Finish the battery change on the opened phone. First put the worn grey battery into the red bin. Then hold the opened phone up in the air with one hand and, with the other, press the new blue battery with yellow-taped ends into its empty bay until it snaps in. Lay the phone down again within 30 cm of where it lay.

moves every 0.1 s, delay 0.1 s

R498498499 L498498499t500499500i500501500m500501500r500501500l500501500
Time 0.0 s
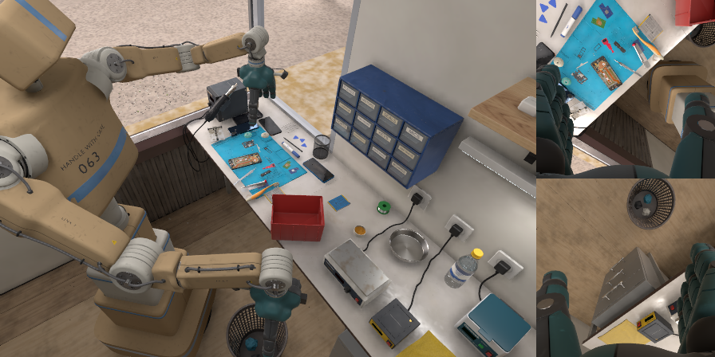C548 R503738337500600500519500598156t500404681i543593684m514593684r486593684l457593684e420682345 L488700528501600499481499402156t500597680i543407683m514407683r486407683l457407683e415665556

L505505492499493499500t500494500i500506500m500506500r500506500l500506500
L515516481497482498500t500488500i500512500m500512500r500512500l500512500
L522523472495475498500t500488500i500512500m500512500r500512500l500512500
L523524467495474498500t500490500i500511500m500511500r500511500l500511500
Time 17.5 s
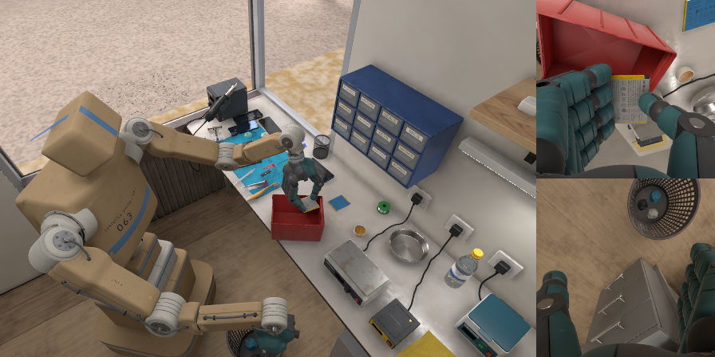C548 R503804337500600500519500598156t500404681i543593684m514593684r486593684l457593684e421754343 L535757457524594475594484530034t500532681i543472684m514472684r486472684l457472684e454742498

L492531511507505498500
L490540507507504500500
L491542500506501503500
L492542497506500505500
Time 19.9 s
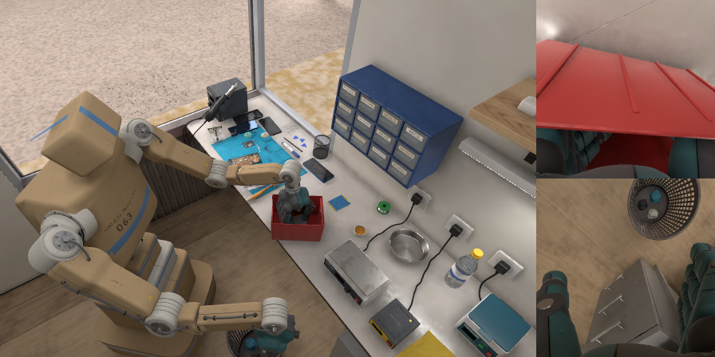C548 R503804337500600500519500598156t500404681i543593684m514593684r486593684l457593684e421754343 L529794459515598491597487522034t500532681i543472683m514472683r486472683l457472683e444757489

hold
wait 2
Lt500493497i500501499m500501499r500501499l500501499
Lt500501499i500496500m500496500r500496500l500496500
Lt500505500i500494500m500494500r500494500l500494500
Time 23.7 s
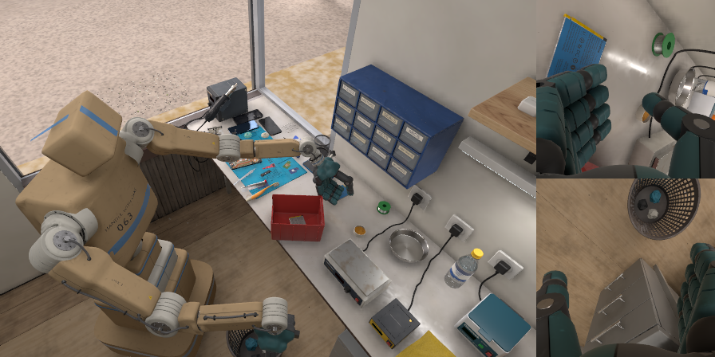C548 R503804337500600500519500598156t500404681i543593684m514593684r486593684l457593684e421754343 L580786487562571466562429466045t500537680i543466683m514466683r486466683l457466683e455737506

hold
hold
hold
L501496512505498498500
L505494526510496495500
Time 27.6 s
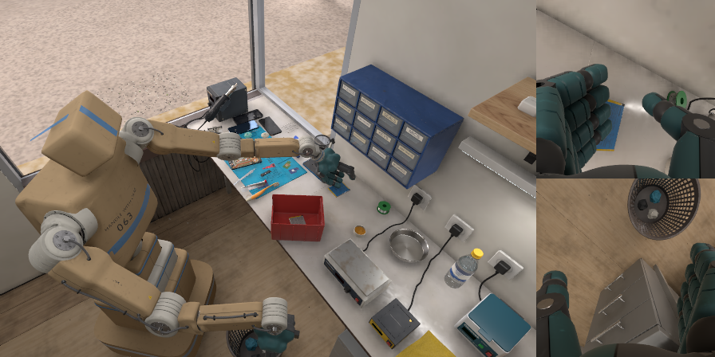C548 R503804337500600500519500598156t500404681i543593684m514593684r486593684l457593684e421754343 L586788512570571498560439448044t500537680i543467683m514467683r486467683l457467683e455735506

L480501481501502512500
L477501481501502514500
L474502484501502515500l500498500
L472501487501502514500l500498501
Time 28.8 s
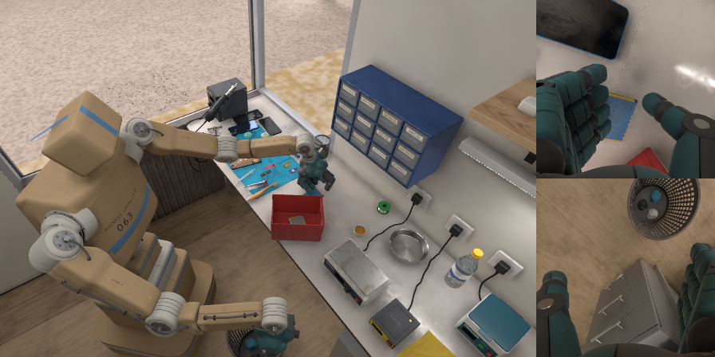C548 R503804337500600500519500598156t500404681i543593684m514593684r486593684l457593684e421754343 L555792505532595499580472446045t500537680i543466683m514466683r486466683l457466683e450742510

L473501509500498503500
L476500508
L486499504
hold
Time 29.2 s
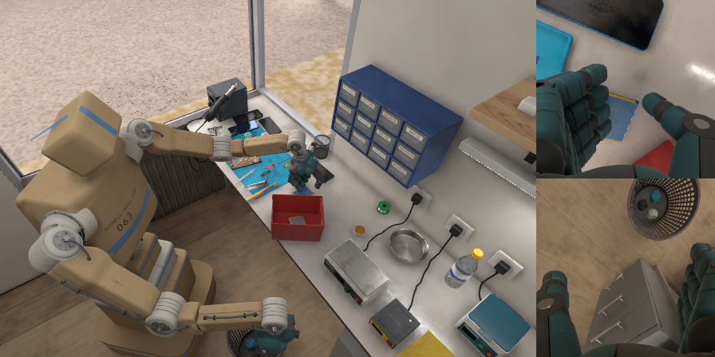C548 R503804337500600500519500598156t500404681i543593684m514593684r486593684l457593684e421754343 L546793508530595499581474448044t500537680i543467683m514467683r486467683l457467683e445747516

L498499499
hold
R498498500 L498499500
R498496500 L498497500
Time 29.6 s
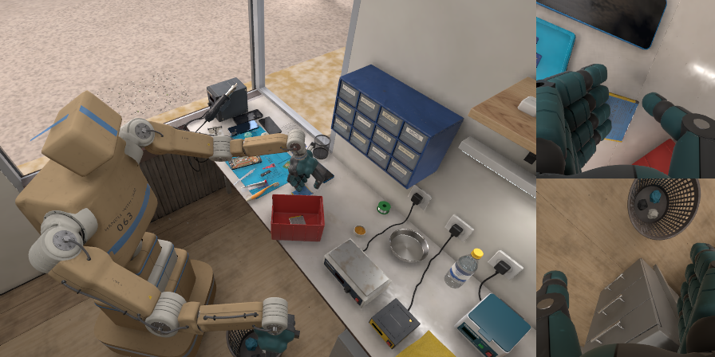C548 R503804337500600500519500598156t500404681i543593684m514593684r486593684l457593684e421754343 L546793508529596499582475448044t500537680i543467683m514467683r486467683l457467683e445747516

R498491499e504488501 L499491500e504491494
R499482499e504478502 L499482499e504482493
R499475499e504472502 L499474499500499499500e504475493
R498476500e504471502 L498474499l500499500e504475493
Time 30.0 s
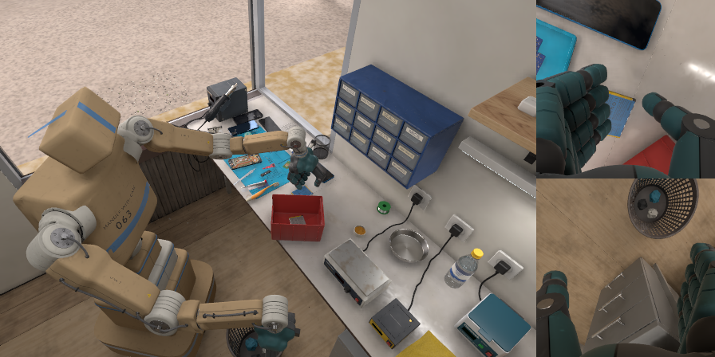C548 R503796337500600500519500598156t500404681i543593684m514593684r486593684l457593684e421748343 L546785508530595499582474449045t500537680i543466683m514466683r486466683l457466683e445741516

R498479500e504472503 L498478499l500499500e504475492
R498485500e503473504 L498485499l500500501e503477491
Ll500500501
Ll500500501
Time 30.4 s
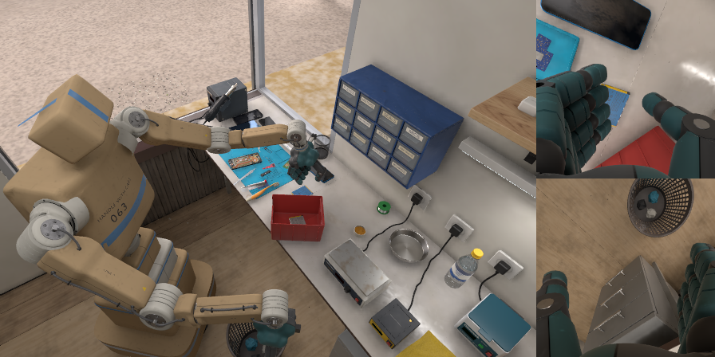C548 R503792337500600500519500598156t500404681i543593684m514593684r486593684l457593684e421739344 L546781508529596499582474449045t500537680i543466684m514466684r486466684l457466684e444733515

Ll500501500
Ll500501500
Ll500501500
R498498501501502500500t500502500i500498500m500498500r500498500l500498500 L497497502500501500500t500503500i500497500m500497500r500497500l500497500
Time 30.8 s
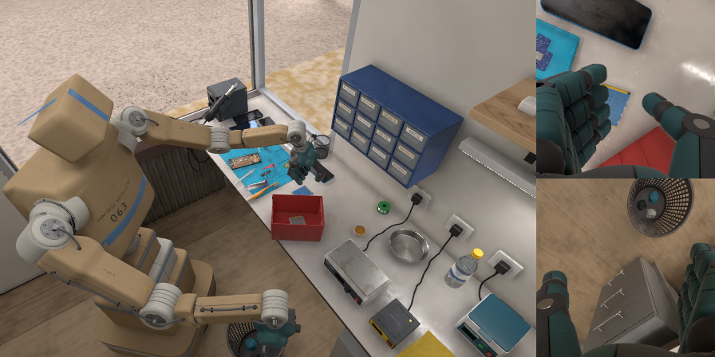C548 R503792337500600500519500598156t500404681i543593684m514593684r486593684l457593684e421740344 L546781508530596499582474448045t500537680i543466684m514466684r486466684l457466684e444734515

R496499510506512501500t500508500i500492500m500492500r500492500l500492500 L490496513500503498500
R494498519511524502500t500511500i500488500m500488500r500488500l500488500 L482495525500505496500
R492496523512529504500t500511500i500489500m500489500r500489500l500489500 L476496531500507496500
R493495522512529505500t500510499i500489500m500489500r500489500l500489500 L475496529500508497500
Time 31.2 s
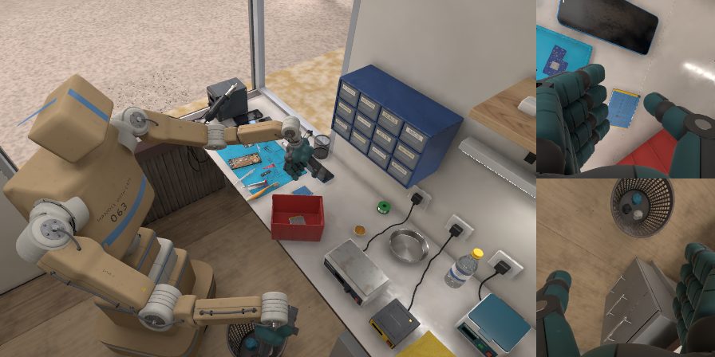C548 R501791346498599515553488584140t500415681i543581684m514581684r486581684l457581684e420740343 L538780519534594497576471441050t500539680i543463684m514463684r486463684l457463684e436736526

R495494520512529505500t500509499i500489500m500489500r500489500l500489500 L475497526501508497500
R496493518512528506500t500509499i500490499m500490499r500490499l500490499 L473497524502509498500
R497491518512528507500t500510499i500490499m500490499r500490499l500490499 L471498522503509499500
R498490517512529508500t500511500i500489500m500489500r500489500l500489500 L470498521504509499500
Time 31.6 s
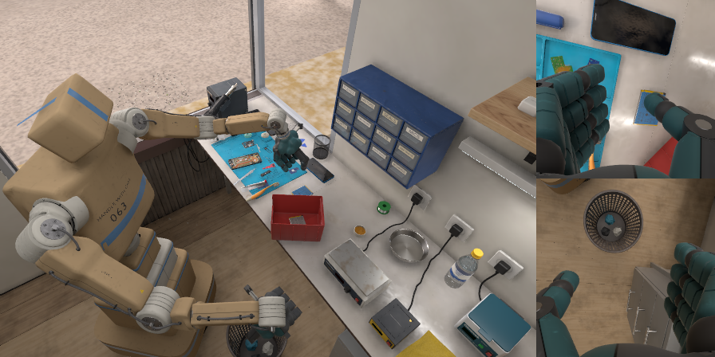C548 R500788355499595532585484550117t500426681i543568683m514568683r486568683l457568683e419741341 L526779529536593496566471431050t500539680i543463684m514463684r486463684l457463684e423736541

R499489516512529509500t500511500i500488500m500488500r500488500l500488500 L468499519504510500500
R499488516512528510500t500511500i500487500m500487500r500487500l500487500 L467499517504510501500
R500487516511527511500t500511500i500488500m500488500r500488500l500488500 L466500516504510502500
R501486515511527511500t500511500i500488500m500488500r500488500l500488500 L466500514504510502500
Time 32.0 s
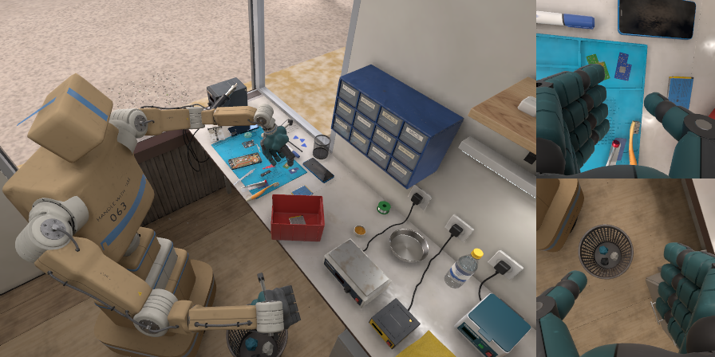C548 R500783362502588548600494507091t500437681i543554684m514554684r486554684l457554684e418741339 L512780536535594497555477419050t500539680i543463684m514463684r486463684l457463684e409731554

R501485514512527512500t500511500i500488500m500488500r500488500l500488500 L466501512504509503500
R501485512513526513500t500511500i500488500m500488500r500488500l500488500 L466501511504509504500
R503484512513525513500t500511500i500488500m500488500r500488500l500488500 L465501510503509505500
R503484512513525514500t500512500i500489500m500489500r500489500l500489500 L465502510503509506500
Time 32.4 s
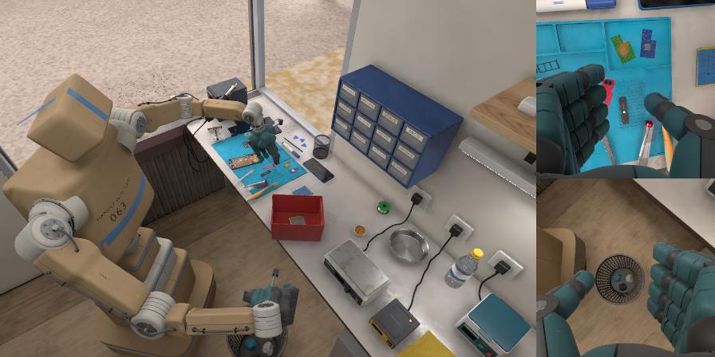C548 R502777369507579562593517468066t500448681i543540684m514540684r486540684l457540684e416742337 L496782541529596498544485411050t500539680i543463684m514463684r486463684l457463684e398722563

R502483512514525515500t500512500i500495500m500495500r500495500l500495500 L465502510503508506500
R503482512515524515500t500512500i500495500m500495500r500495500l500495500 L465501509502506507500
R503482511516522516500t500503500i500499500m500499500r500499500l500499500 L465501509502506508500
R503482509516521517500t500506498i500495499m500495499r500495499l500495499 L466501510502505508500
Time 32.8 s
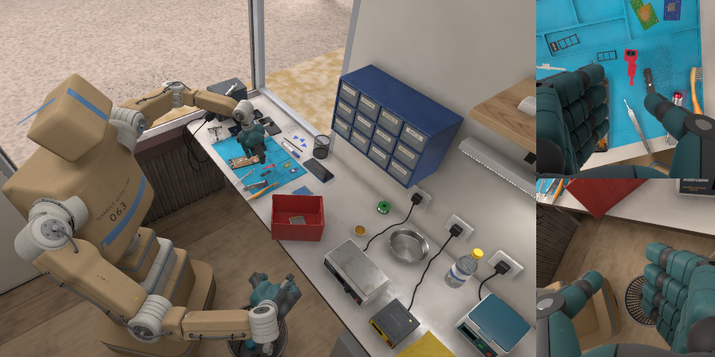C548 R504769374513566574569548446052t500457681i543534684m514534684r486534684l457534684e414743335 L481784545519598500535493407050t500539680i543463684m514463684r486463684l457463684e390711569

R503480508516521518500t500503500i500499500m500499500r500499500l500499500 L465500511501503509500
R503479508517520518500t500505500 L465499512501502509500
R503479507518518518500t500504500 L467499512500501509500
R503480506519517519500t500506499i500497500m500497500r500497500l500497500 L470501512500499509500
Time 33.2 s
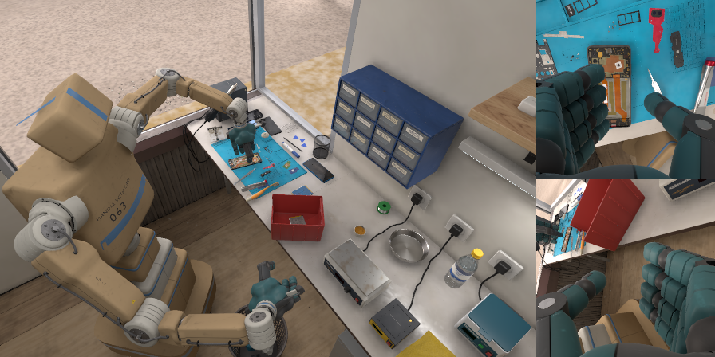C548 R506762378519552583538574445047t500461680i543533684m514533684r486533684l457533684e412744333 L468785549507600500533497406050t500539680i543463684m514463684r486463684l457463684e386698572

R503479505520516520500t500513497i500494499m500494499r500494499l500494499 L479506509500499507500
R503480503518515518500t500502500i500499500m500499500r500499500l500499500 L488510505500499504500
R502487501511509511500i500502500m500502500r500502500l500502500 L494507501500499502500
R499495500 L497501500
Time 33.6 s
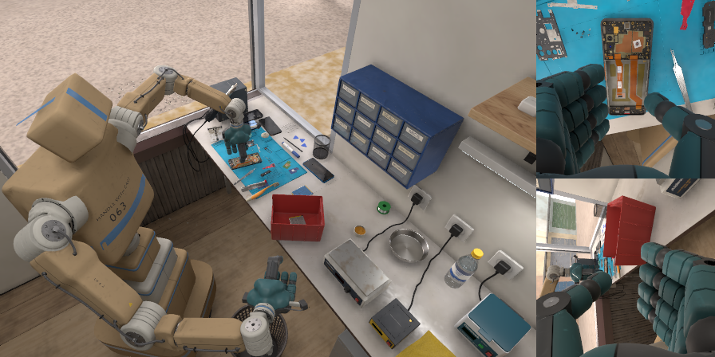C548 R508754380525537589507591460039t500466679i543531683m514531683r486531683l457531683e410745332 L462789552500600500535500406050t500539680i543463684m514463684r486463684l457463684e384700572

R498498500501500500500
hold
hold
L499500500
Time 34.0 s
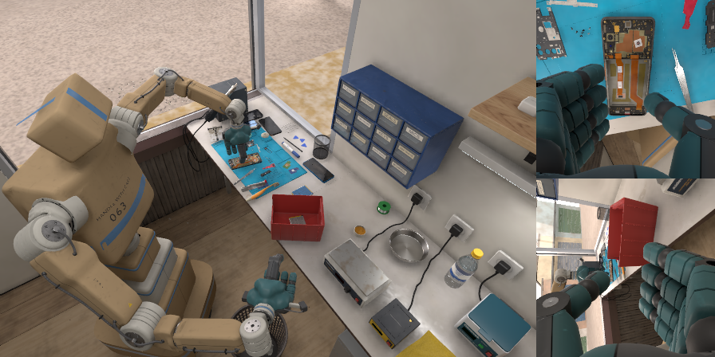C548 R507754380525537590506592461042t500465680i543533683m514533683r486533683l457533683e410746332 L463789552500600500535500406050t500539680i543463684m514463684r486463684l457463684e384701572

L500502500
L500503500
R499498499 L499503500
L499503500
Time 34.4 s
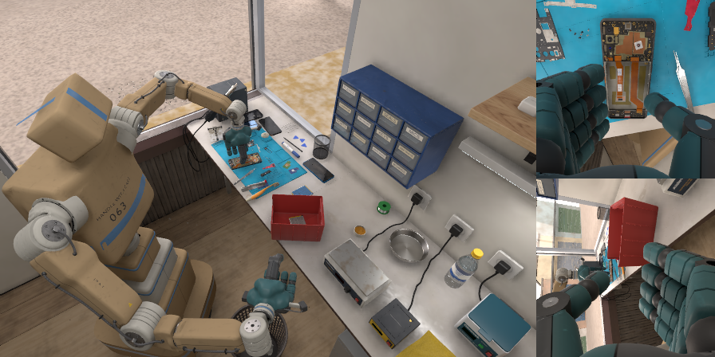C548 R507754380525537590506592461042t500465680i543533683m514533683r486533683l457533683e410746332 L463791552500600500535500406050t500539680i543463684m514463684r486463684l457463684e384705572

L500503500501501500500
L500503500
L500503500
L499503500
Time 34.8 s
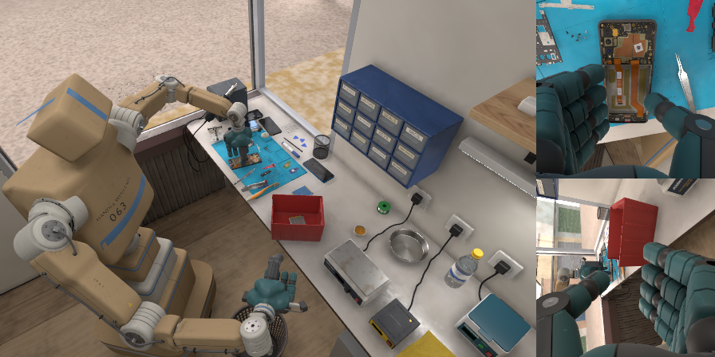C548 R508754380525537590506592461042t500465680i543533683m514533683r486533683l457533683e410746332 L464794552500600501534501406050t500539680i543463684m514463684r486463684l457463684e384710571

L499503499
L499504499
L499504500
L498503500
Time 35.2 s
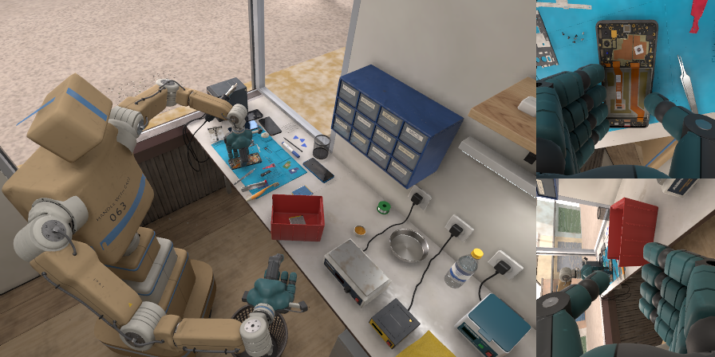C548 R507754380525537590506592461042t500465680i543533683m514533683r486533683l457533683e410746331 L464796552500600501534500406050t500539680i543463684m514463684r486463684l457463684e384713570

L498498499
L498497500
Lt500501501
hold
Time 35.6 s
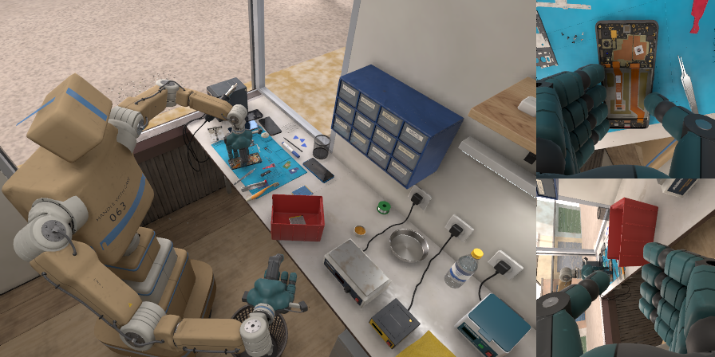C548 R508754380525537590506592461042t500465680i543533683m514533683r486533683l457533683e410746332 L464796552500600500534500406051t500539680i543463684m514463684r486463684l457463684e384713570

hold
Lt500501500
Lt500499500i500501500m500501500r500501500l500501500
Lt500495500i500505500m500505500r500505500l500505500
hold
Lt500495500i500505500m500505500r500505500l500505500
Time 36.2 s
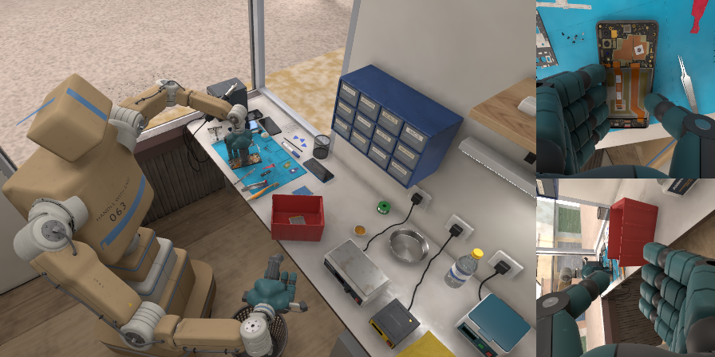C548 R507754380525537590506592461042t500465680i543533683m514533683r486533683l457533683e410746332 L464796552500600500534500406045t500537680i543467684m514467684r486467684l457467684e384713570

Lt500495500i500505500m500505500r500505500l500505500
L499499500t500495500i500505500m500505500r500505500l500505500
Lt500499500i500505500m500505500r500501500l500500499
Li500502500m500501500l500499500
Lt500495498i500502499m500502499r500502499l500502499
Lt500490498i500504499m500504499r500504499l500504499
Lt500487496i500506498m500506498r500506498l500506498
hold
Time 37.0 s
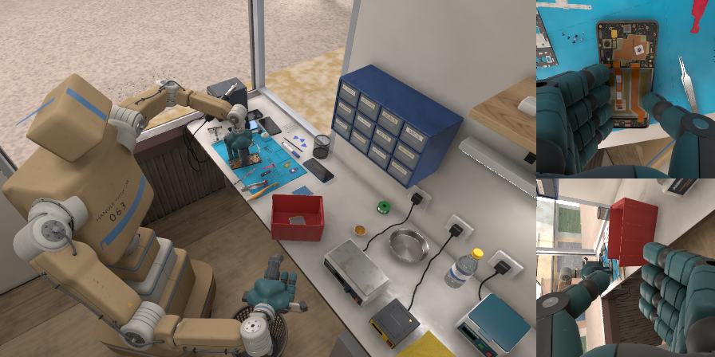C548 R507754380525537590506592461042t500465680i543533683m514533683r486533683l457533683e410745332 L464796552500600501534501406042t500536680i543469684m514469684r486469684l457469684e384713570

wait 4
R500499503t500501500 L502487497500498499500t500485496i500507498m500507498r500507498l500507498
R501499507t500503500i500499500m500499500r500499500l500499500 L507474493500495498500t500484496
R501500508t500501500 L518467485500489496500
R501501508t500503500 L530467476499483494500
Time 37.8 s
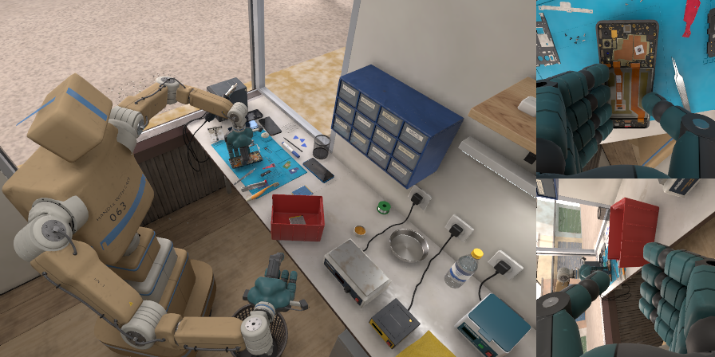C548 R508754382525537590506592461041t500466680i543532683m514532683r486532683l457532683e410746333 L467790550502600501540500408041t500536680i543469684m514469684r486469684l457469684e387708571

R502501508t500500501i500499500m500499500r500499500l500499500 L537469470498479493500
R502501508 L539472468497477492500
R501501508t500499500 L540472468497477492500
R501500508 L539471468496477492500
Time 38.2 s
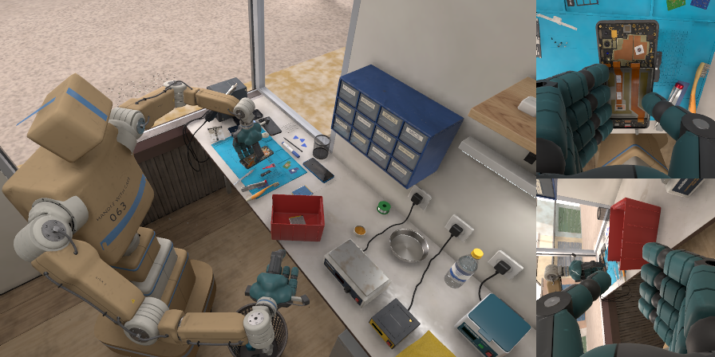C548 R510756386525537590506592461040t500466681i543531683m514531683r486531683l457531683e411746336 L486775535514599499570490430041t500536680i543469684m514469684r486469684l457469684e399718565

R501500508 L538471468495476492500
R501501509 L538471467494476492500
R501501508 L537472466492477492500
R501500508 L537472464491476493500
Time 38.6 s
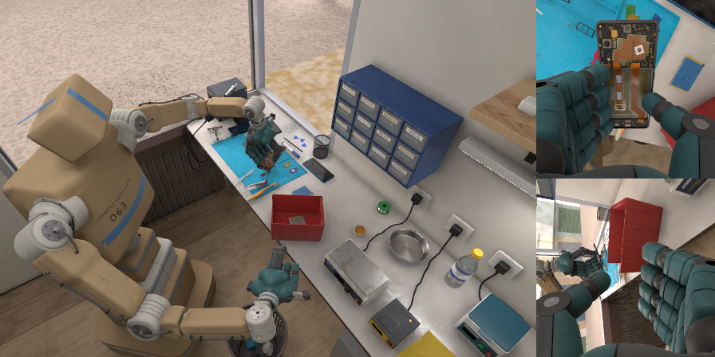C548 R511757390525537590506592461040t500466680i543531683m514531683r486531683l457531683e412747339 L504763521525597497589476461041t500536680i543469684m514469684r486469684l457469684e415727554

R501500509 L536473462490475495500
R501500508 L534475460489476496500
R501500508 L533477458488475497500
R500500509 L531478456488475499500
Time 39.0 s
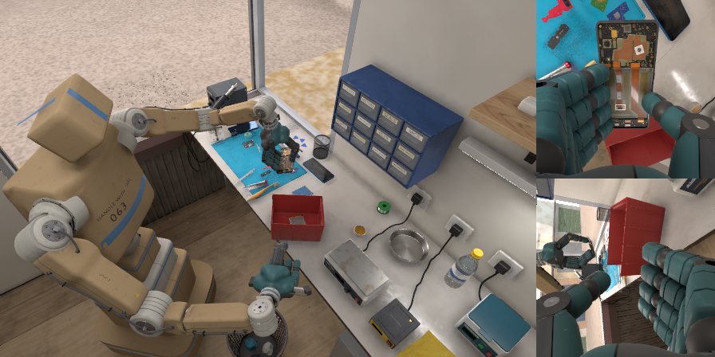C548 R512758394525537590506592461040t500466680i543531683m514531683r486531683l457531683e413747342 L521753504532594491595468503041t500536680i543469684m514469684r486469684l457469684e432731536

R500500509 L528481453487476501500
R500500508 L526485451487476503500
R500500508 L524488448487475504500
R501500509 L520491446487476506500
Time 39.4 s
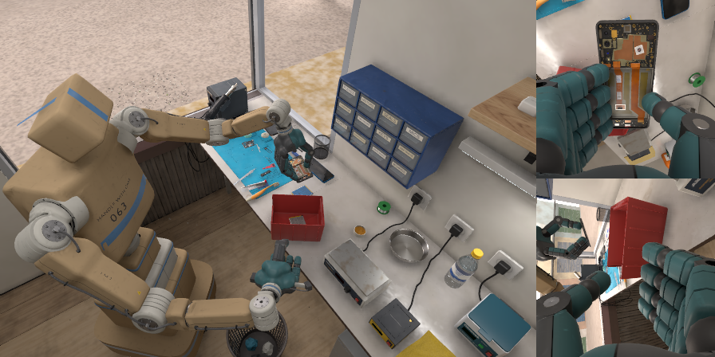C548 R513759398525537590506592461040t500466680i543531683m514531683r486531683l457531683e414748345 L532747485532594485589476540041t500536680i543469684m514469684r486469684l457469684e447730515

R500500509 L516495445488477507500
R500500509 L513499444489477509500
R500500508 L509503443490477510500
R500500509 L505506443491478511500
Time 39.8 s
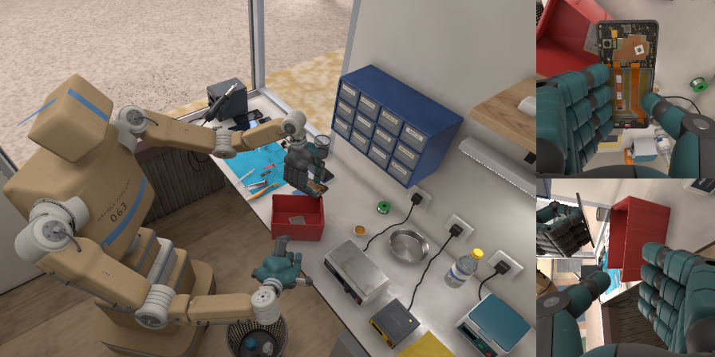C548 R514760402525536590506592461040t500466680i543531683m514531683r486531683l457531683e414748347 L541747457525594478566500575041t500536680i543469684m514469684r486469684l457469684e455725494

R500500509 L501510444492478512500
R500500509 L497513445494478512500
R500500509 L492517445495478513500
R500500508 L490517450496480512500
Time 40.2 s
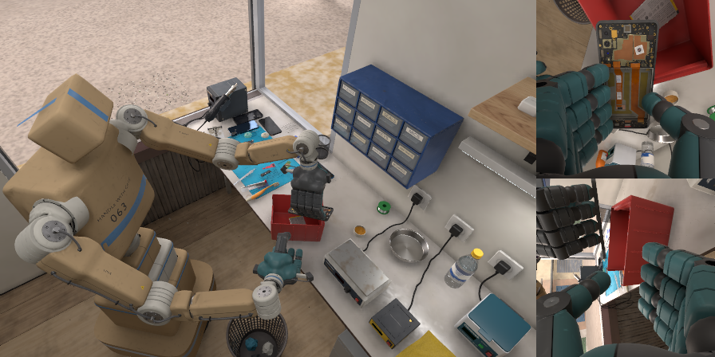C548 R515760406525536590506592461040t500466680i543531683m514531683r486531683l457531683e415748350 L541752435515596475540517590041t500536680i543469684m514469684r486469684l457469684e458720475

R499499505 L492511470498488507500
L496502491
hold
L498499503
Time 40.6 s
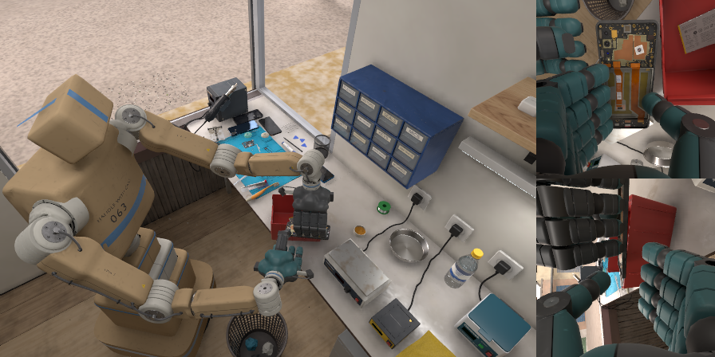C548 R515761408525536590506592461040t500466680i543531683m514531683r486531683l457531683e415749351 L539756423510596475524523594041t500536680i543469684m514469684r486469684l457469684e457718469

hold
hold
R498497500
R497497500
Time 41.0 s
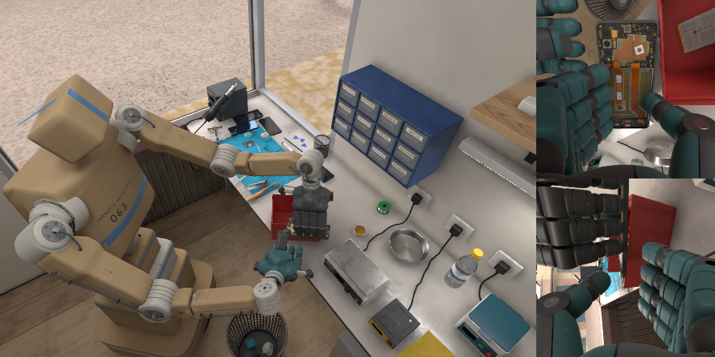C548 R515761408525536590506592461040t500466680i543531683m514531683r486531683l457531683e415749351 L539757424510596474524523594041t500536680i543469684m514469684r486469684l457469684e457718470

R497497500
hold
hold
R502502510t500502500i500498500m500498500r500498500l500498500
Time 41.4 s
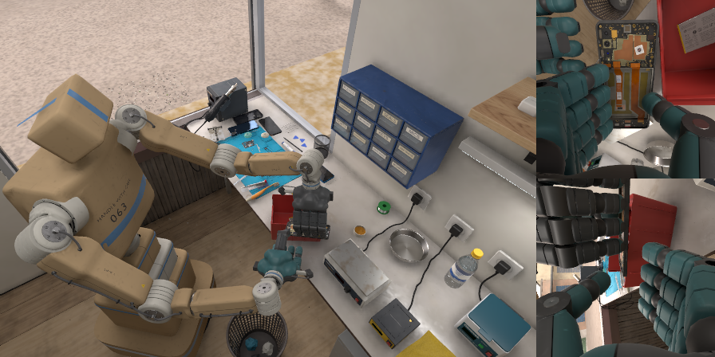C548 R514760408525537590506592461040t500466680i543531683m514531683r486531683l457531683e415749351 L539757424510596474524523594041t500536680i543469684m514469684r486469684l457469684e457718470

R505505521t500505500i500496500m500496500r500496500l500496500
R506506526i500496500m500496500r500496500l500496500
R506506524t500505500i500496500m500496500r500496500l500496500
R506506523t500505500i500496500m500496500r500496500l500496500
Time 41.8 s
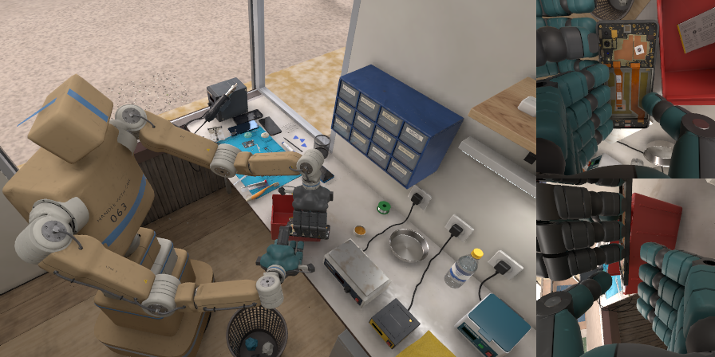C548 R518764418525536590507592461032t500470680i543527683m514527683r486527683l457527683e417747358 L539757424510596474524523594041t500536680i543469684m514469684r486469684l457469684e457718470

R505506521500501499500t500505500i500496500m500496500r500496500l500496500
R502503513i500496500m500496500r500496500l500496500
R499499504t500504500i500496500m500496500r500496500l500496500
Rt500504500i500496500m500496500r500496500l500496500
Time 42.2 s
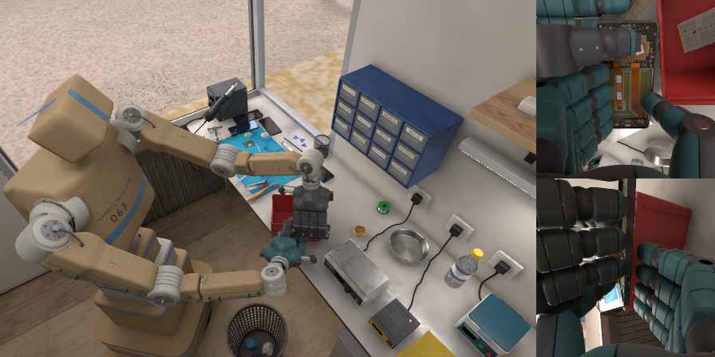C548 R520766424526536590507592461023t500474680i543523683m514523683r486523683l457523683e419746362 L539757424510596474524523594041t500536680i543469684m514469684r486469684l457469684e457718470

Rt500504500i500496500m500496500r500496500l500496500
Rt500504500i500496500m500496500r500496500l500496500
Rt500504500i500496500m500496500r500496500l500496500
Rt500504500i500496500m500496500r500496500l500496500
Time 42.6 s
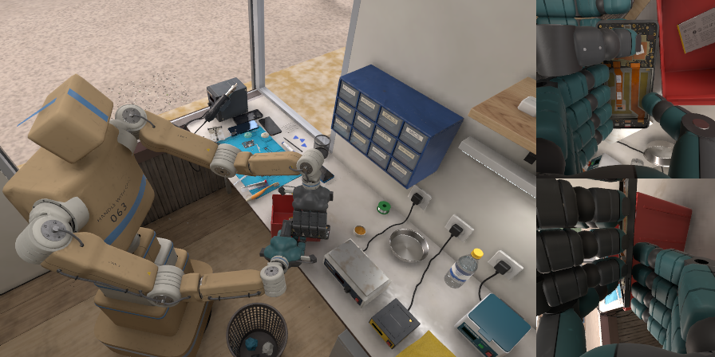C548 R519766423526536590507592461015t500478680i543519683m514519683r486519683l457519683e418747362 L539757424510596474524523594041t500536680i543469684m514469684r486469684l457469684e457718470

Rt500504500i500496500m500496500r500496500l500496500
Rt500504500i500496500m500496500r500496500l500496500
Rt500504500i500496500m500496500r500496500l500496500
Rt500504500i500496500m500496500r500496500l500496500
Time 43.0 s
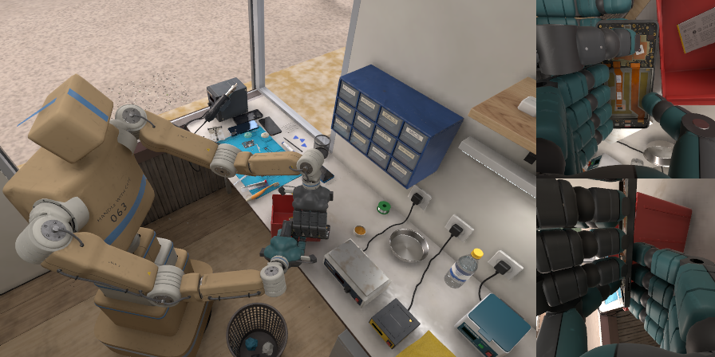C548 R519766423526536590507592461007t500481680i543514683m514514683r486514683l457514683e418747362 L539757424510596474524523594041t500536680i543469684m514469684r486469684l457469684e457718470

Rt500499500i500496500m500496500r500496500l500496500
Ri500501500m500496500r500496500l500496500
Rt500501500i500501500m500501500r500501500l500501500
R498497500t500510496i500498499m500498499r500497499l500497499
Rt500519492i500494497m500494497r500494497l500494497
Rt500524488i500490496m500490496r500490496l500490496
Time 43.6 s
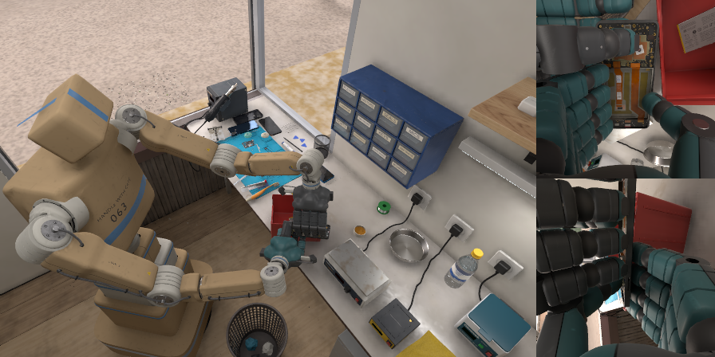C548 R520766423526536590507592461000t500485679i543511683m514511683r486511683l457511683e418747362 L539757424510596474524523594041t500536680i543469684m514469684r486469684l457469684e457718470

Rt500522489
Rt500521490m500490496
Lt500488497i500505499m500505499r500505499l500505499
L498495502500501500500t500495499i500501500m500501500r500501500l500501500
L501479515501504496500t500499500i500498500m500498500r500498500l500498500
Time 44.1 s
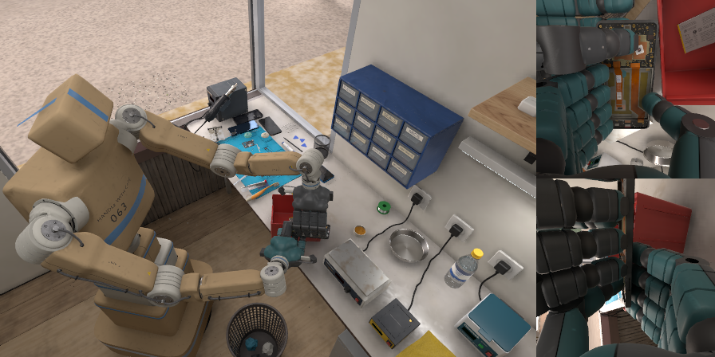C548 R520766424526536590506592461000t500485679i543510683m514510683r486510683l457510683e418747362 L539756424510596474524523594042t500536680i543469684m514469684r486469684l457469684e457719470

L505465530502509490500t500501500
L511474541504516484500t500502500
L516492546507522481500
L516502548510525481500
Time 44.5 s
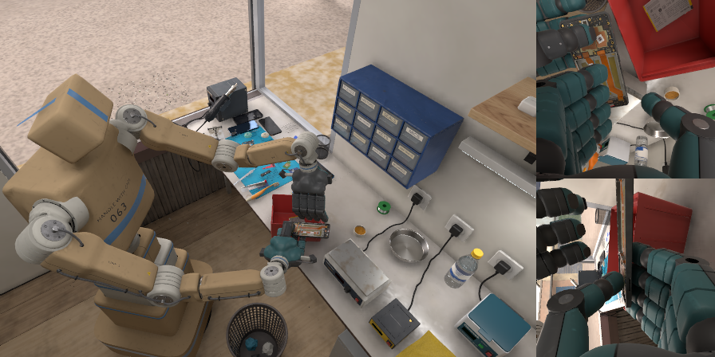C548 R519766423526536590507592461000t500485679i543510683m514510683r486510683l457510683e418747362 L545747443528593477553505585043t500536680i543467684m514467684r486467684l457467684e457723482

L513502547513526482500
L509501545515526485500
L507501544516526488500
L505503543517527491500
